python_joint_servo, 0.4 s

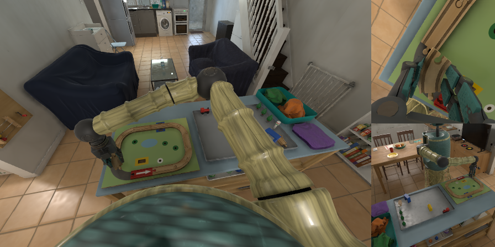R joints 98 -15 79 102 -85 -76 -99, 387 387 77, -1 0 -100, 57 -82 -1, 43. Torso joints 573. Base. Camera 129 8 661, 68 6 -73, 9 -100 0
arm.servo_j([1.709, -0.267, 1.382, 1.777, -1.479, -1.319, -1.726])
arm.gripper.move(0.043)
torso.move(0.573)
base.move(0.000, 0.000, 0.000)

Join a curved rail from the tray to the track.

arm.servo_j([1.688, -0.316, 1.365, 1.743, -1.496, -1.308, -1.761])
arm.gripper.move(0.033)
